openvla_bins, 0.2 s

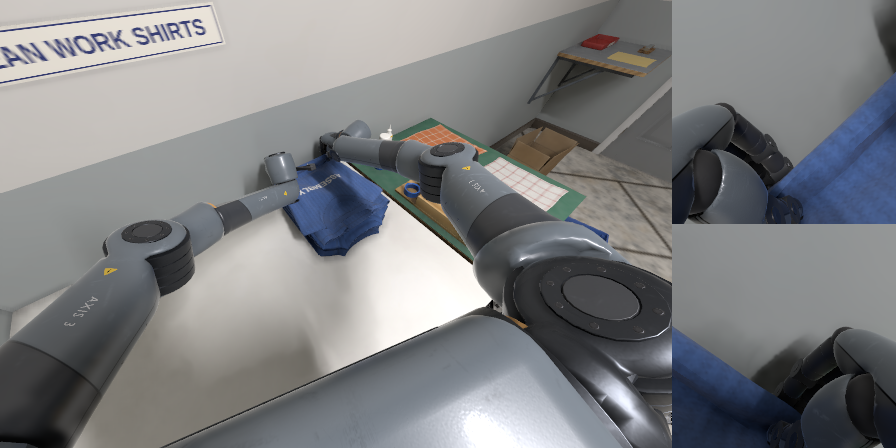R -36 -261 876, -14 42 90, -54 -79 28, 3, tips 16 40 121, 25 58 125, 6 60 124, -13 55 122. L -193 -168 803, -11 39 91, 41 86 -32, 3, tips 18 -40 122, 25 -60 125, 6 -59 125, -13 -52 121. Base. Head -20 53. Camera 625, 0 -61 -80

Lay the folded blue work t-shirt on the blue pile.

128 128 128 128 128 128 0 128 128 128 128 128 128 128 128 128 128 128 128 128 128 128 128 128 128 0 128 128 128 128 128 128 128 128 128 128 128 128 128 128 128 128 128
